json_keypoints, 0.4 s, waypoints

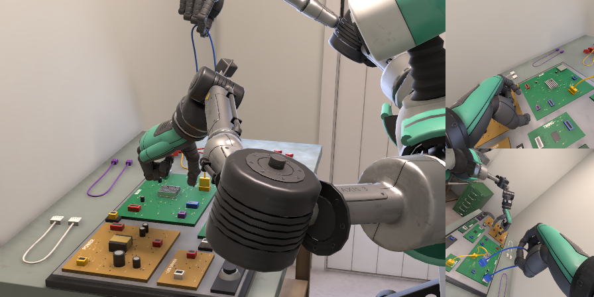R 552 -219 306, 14 36 -92, -6 93 35, 0, tips 17 42 107, 19 51 108, 7 45 63, -10 43 56, -22 42 51. L 521 46 118, -1 -37 -93, -100 6 -1, 32, tips 15 -14 124, 16 -79 125, 7 -43 74, -10 -40 66, -21 -39 59. Base. Camera 177 1005 514, 25 -91 -32, -97 -26 0
{"right": {"points": [535.5, -261.9, 416.5, 552.8, -228.5, 302.2, 551.6, -209.8, 309.2], "thumb": [17.1, 41.5, 107.2], "index": [19.2, 51.0, 108.3], "middle": [6.7, 44.9, 62.5], "ring": [-10.1, 43.2, 55.9], "little": [-22.0, 42.0, 51.0]}, "left": {"points": [522.4, 90.9, 229.5, 494.9, 47.9, 117.9, 546.7, 44.7, 118.4], "thumb": [15.2, -14.4, 124.4], "index": [15.5, -79.1, 125.3], "middle": [6.5, -43.4, 74.4], "ring": [-10.1, -40.0, 65.9], "little": [-21.4, -38.9, 59.2]}, "base": [0.0, 0.0, 0.000]}

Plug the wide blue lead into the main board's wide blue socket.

{"right": {"points": [514.8, -180.3, 406.7, 530.3, -128.5, 299.1, 528.7, -111.2, 309.1], "thumb": [18.9, 50.6, 101.6], "index": [21.1, 41.8, 102.3], "middle": [6.7, 44.7, 63.1], "ring": [-10.2, 43.5, 55.8], "little": [-21.6, 42.0, 51.1]}, "left": {"points": [530.4, 82.5, 225.3, 499.1, 42.1, 113.7, 550.6, 34.8, 114.0], "thumb": [15.2, -14.2, 124.4], "index": [15.5, -79.2, 125.3], "middle": [6.5, -43.4, 74.5], "ring": [-10.2, -40.0, 66.1], "little": [-21.1, -39.2, 58.3]}, "base": [0.0, 0.1, 0.000]}
